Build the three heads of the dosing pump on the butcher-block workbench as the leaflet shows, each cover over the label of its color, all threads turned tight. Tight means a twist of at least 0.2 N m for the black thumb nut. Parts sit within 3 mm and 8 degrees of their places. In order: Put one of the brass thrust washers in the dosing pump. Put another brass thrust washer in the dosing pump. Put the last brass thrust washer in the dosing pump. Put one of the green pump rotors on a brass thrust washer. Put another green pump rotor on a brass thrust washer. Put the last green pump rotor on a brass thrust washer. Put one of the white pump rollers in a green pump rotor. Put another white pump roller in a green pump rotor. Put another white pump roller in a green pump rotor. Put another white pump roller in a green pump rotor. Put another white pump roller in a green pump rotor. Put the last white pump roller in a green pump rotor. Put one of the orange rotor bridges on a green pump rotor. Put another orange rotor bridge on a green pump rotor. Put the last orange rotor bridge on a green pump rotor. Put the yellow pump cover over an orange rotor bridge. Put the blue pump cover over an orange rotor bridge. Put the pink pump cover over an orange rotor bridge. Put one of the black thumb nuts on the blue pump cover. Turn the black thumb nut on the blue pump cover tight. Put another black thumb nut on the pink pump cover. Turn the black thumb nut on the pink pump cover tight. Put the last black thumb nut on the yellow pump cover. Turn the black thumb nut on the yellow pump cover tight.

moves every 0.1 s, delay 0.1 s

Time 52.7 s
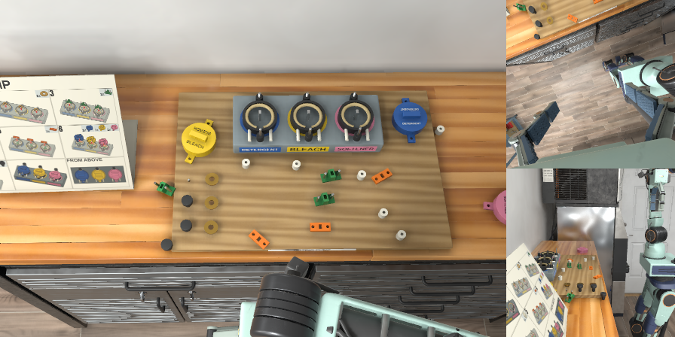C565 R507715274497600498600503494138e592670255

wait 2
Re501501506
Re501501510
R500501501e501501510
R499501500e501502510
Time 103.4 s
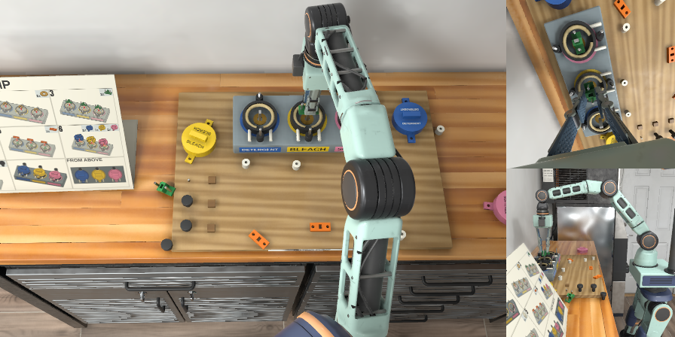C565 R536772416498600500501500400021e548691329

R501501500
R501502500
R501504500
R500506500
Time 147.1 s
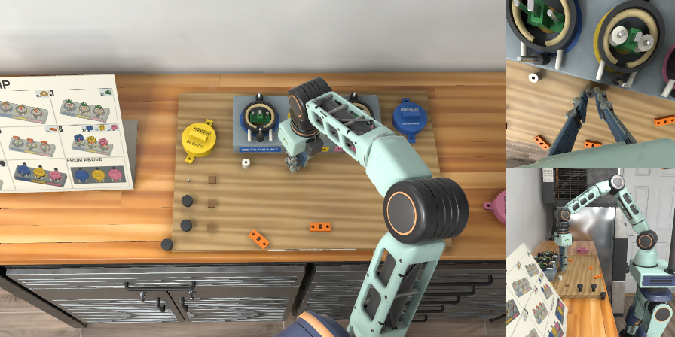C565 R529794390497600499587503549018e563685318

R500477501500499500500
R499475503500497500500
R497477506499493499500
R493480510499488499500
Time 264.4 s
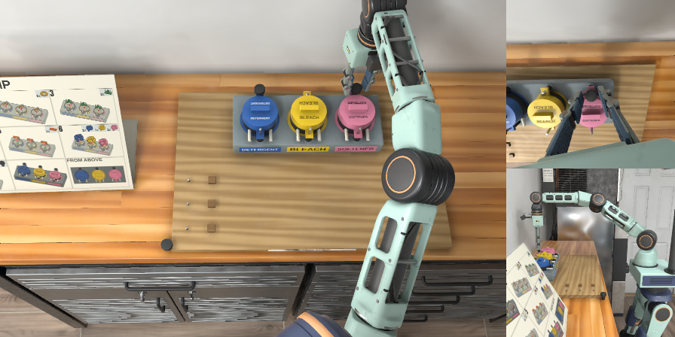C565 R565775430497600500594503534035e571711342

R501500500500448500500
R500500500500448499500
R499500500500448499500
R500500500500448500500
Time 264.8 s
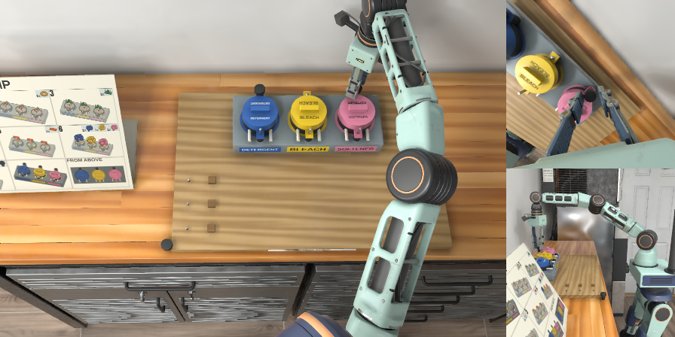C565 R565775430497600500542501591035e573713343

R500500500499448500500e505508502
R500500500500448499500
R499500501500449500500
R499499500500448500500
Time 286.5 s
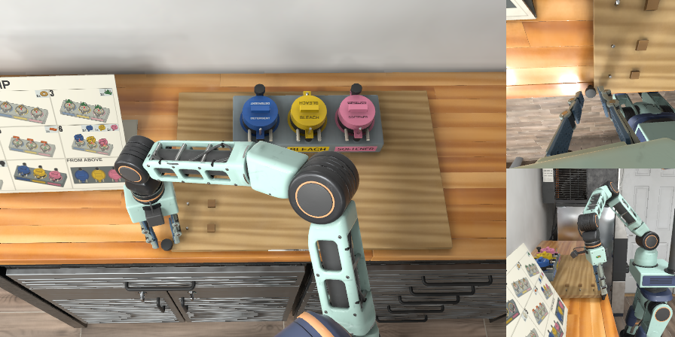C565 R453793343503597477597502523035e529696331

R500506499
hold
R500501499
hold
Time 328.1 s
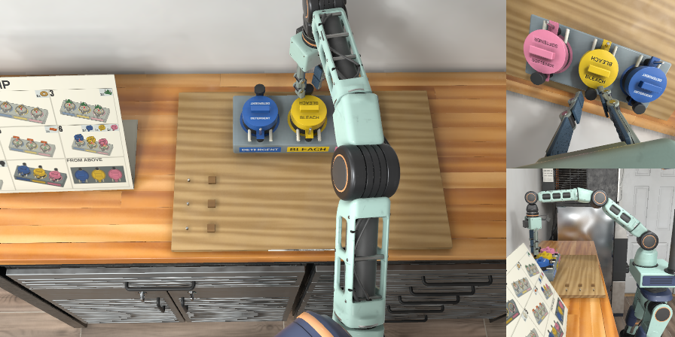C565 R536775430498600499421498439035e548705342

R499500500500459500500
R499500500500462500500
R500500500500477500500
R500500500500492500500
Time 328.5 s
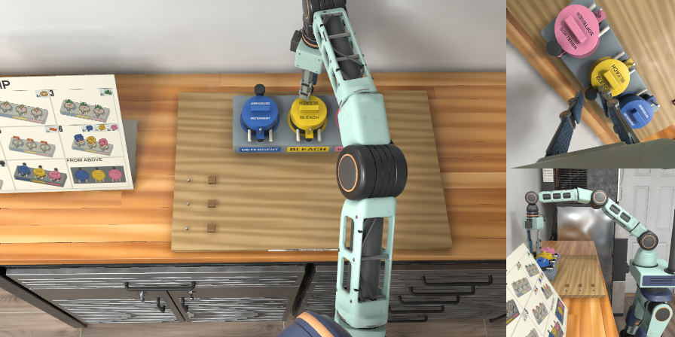C565 R536775430498600500470499405035e550705342

hold
hold
R500500500500500500481
hold
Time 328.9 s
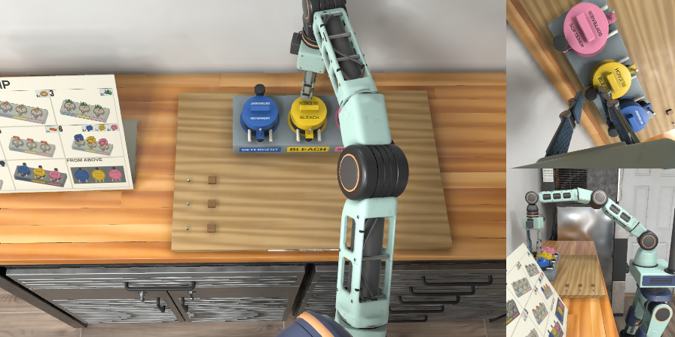C565 R536775430498600500477499403035e550705342

hold
R500500500500503500500
R501500501500514500500
R501500501500526500500
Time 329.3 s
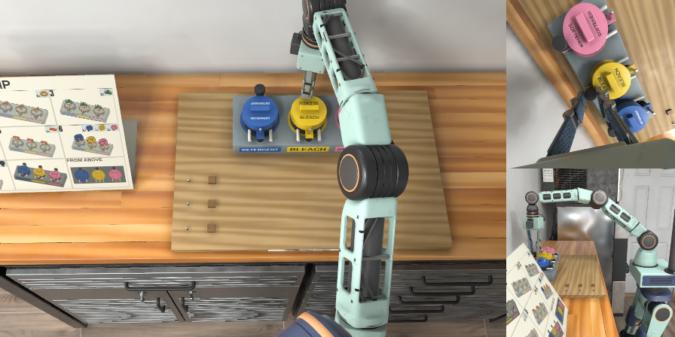C565 R536775429498600500475499403026e550705342

R501500500500531500500
R501500500500530500500e499500500
R501500500500519500500
hold
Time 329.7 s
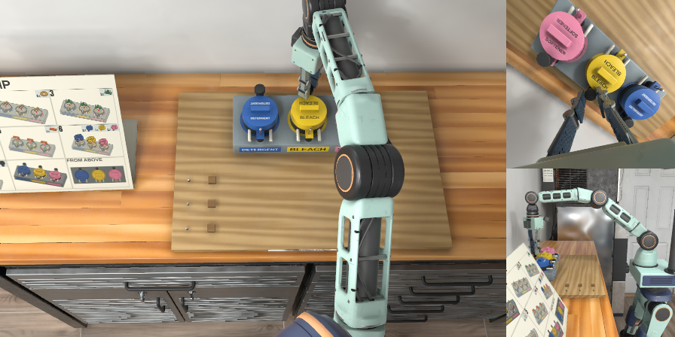C565 R536775429498600499438498422025e549705342

hold
R501500500500513500500
R501500500500527500500
R501500500500532500500
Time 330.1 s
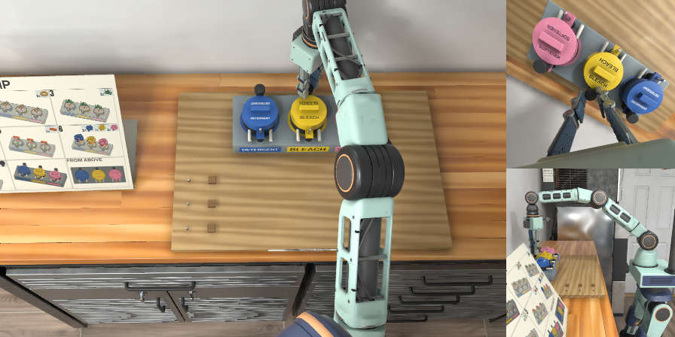C565 R536775429498600499428498431025e549705342

R501500500500530500500
R501500500500518500500
hold
hold
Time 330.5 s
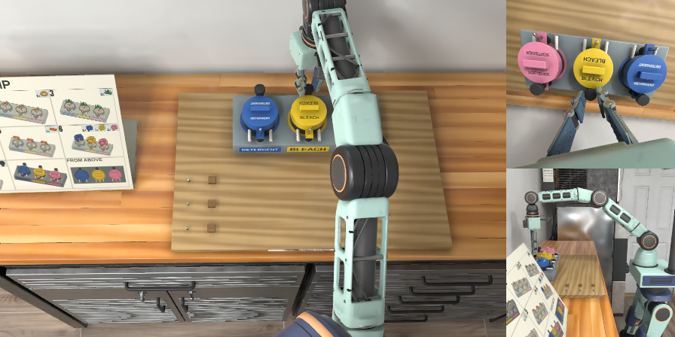C565 R536775429498600499407498464025e547705342

R501499500500500500510
R501500500500498500500
R501500500500484500500
R499500500500469500500
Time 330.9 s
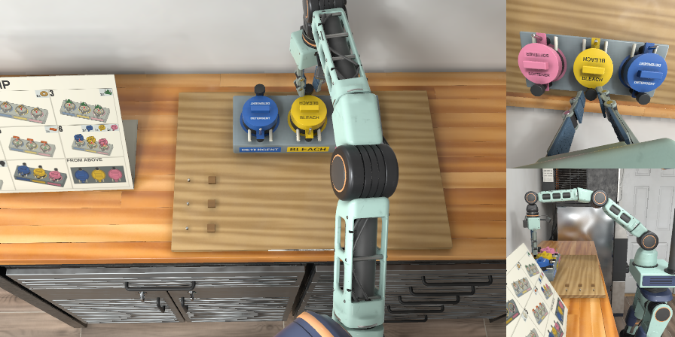C565 R536775429498600499407498464033e547705342

R499500500500463500500
R500500500500461500500
R500500500500462500500e508502501
R499500500500465500500
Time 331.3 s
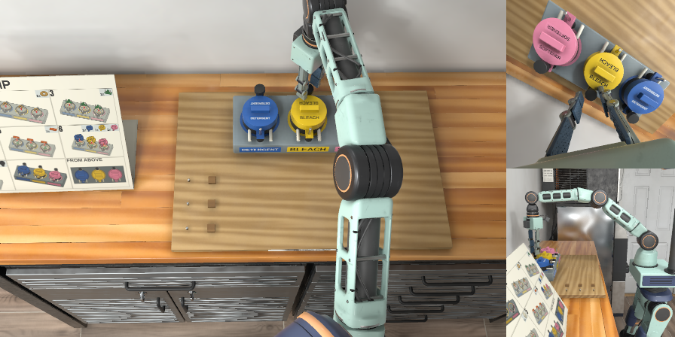C565 R536775429498600500437499422035e549705342

R500500500500478500500
R500500500
hold
hold
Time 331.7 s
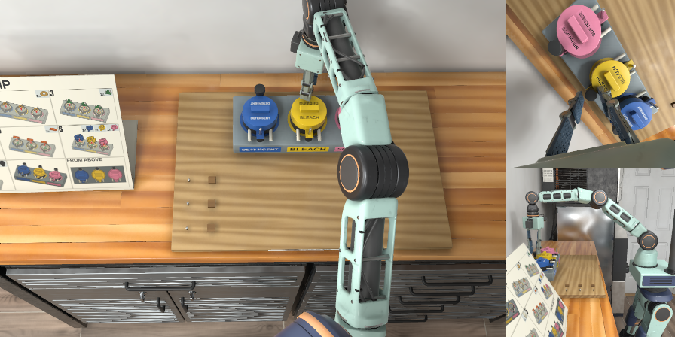C565 R536775429498600500466499406035e551705342

hold
R500500500500500500481
hold
hold
R500500501500502500500
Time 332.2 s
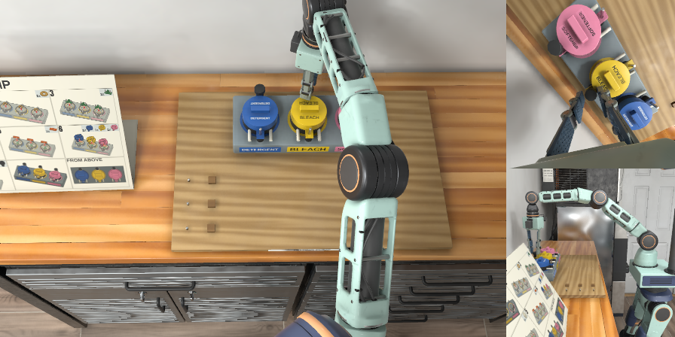C565 R536775429498600500466499406027e550705342

R500500501500513500500
R500500501500526500500
R500500501500531501500
R500500501500530501500
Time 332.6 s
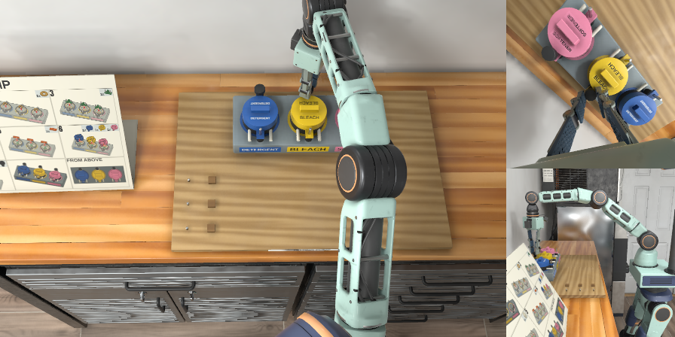C565 R536775429498600499449499414025e549705342

R500500501500519500500
hold
R500500501500502500500
hold
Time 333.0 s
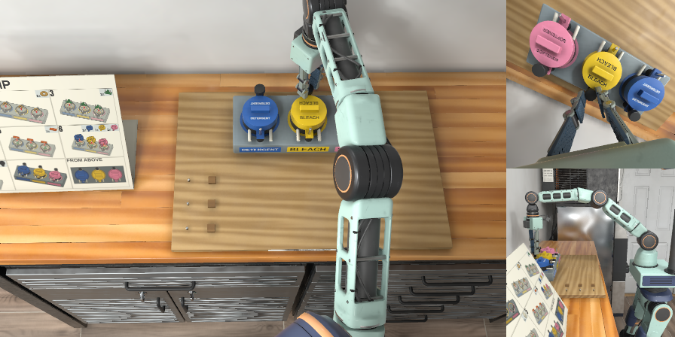C565 R536775429498600499427498432025e548705342

R500500501500503500500
R501500501500514500500
R501500501500526500500
R501500501500532500500
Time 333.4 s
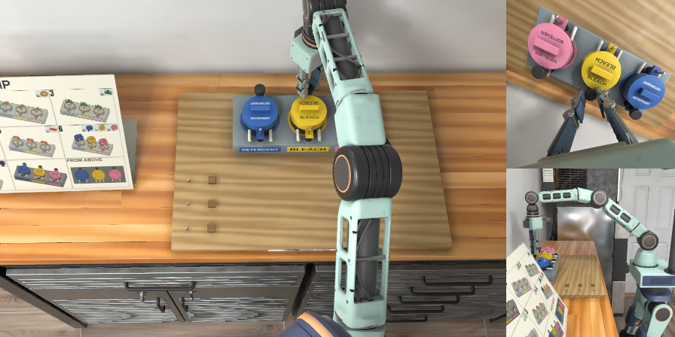C565 R536775429498600499421498438025e548705342

R501500501500531500500
R501500501500520500500
hold
R501500500
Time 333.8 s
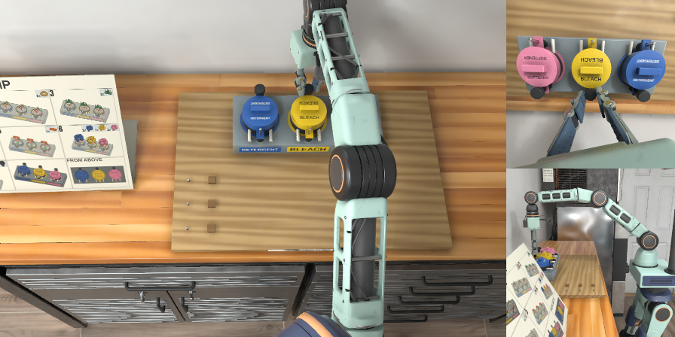C565 R536775429498600499404498472025e546705342

hold
R501500500500502500519
hold
hold
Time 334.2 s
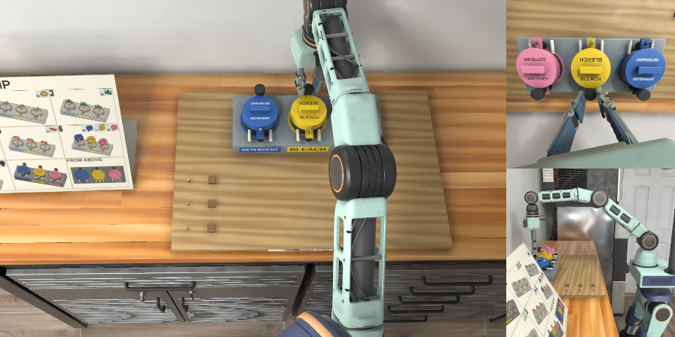C565 R536775429498600499404498473028e546705342

hold
R499498500
R500491499
R500484498
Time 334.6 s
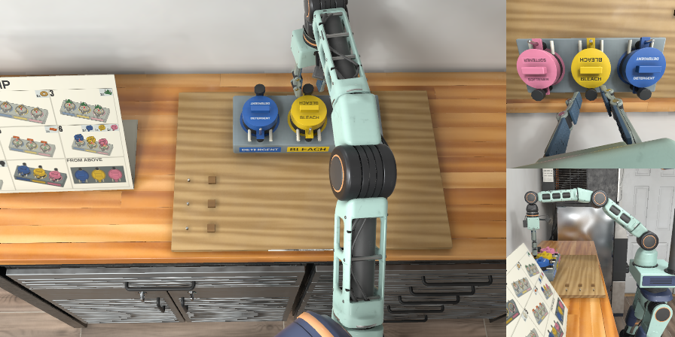C565 R536775429498600499403498474044e546705342

R501482492
R501484485
R502482474
R502479464
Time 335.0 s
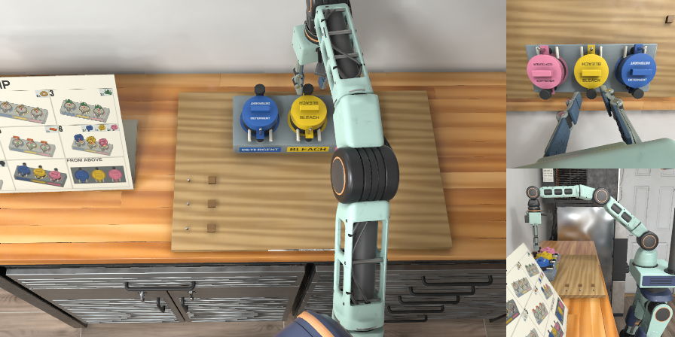C565 R536768426498600499404498474044e546701338

R502477457500499500500
R502477454
R502477454
R502478457
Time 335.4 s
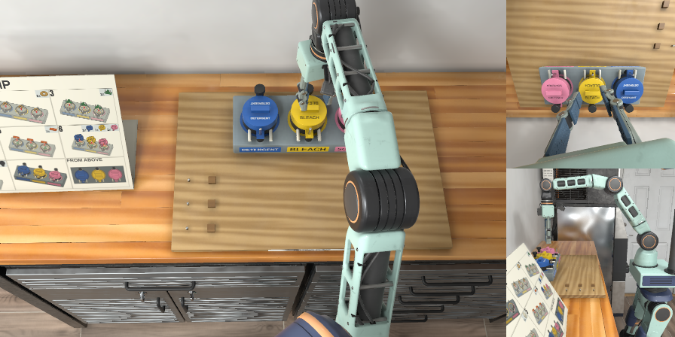C565 R537758408498600500404498473044e548685320

R502483466
R502488476
R501494489
R500499497
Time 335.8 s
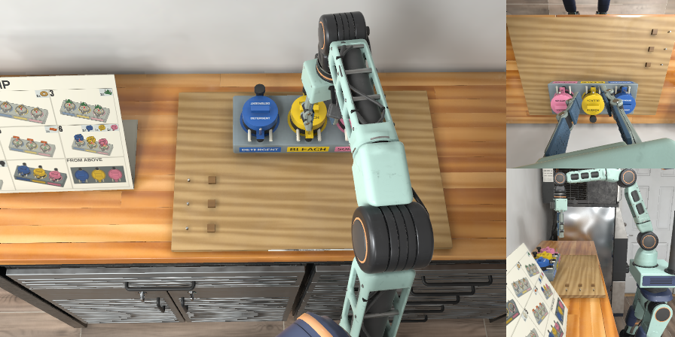C565 R538750393498600500404498473044e548677305

hold
hold
hold
hold
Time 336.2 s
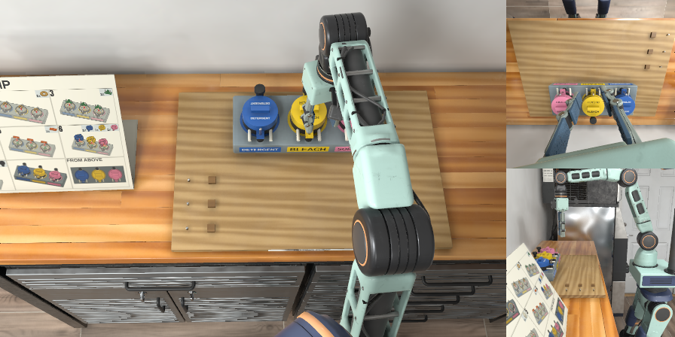C565 R538750392498600499404498473044e548677304

hold
hold
hold
hold
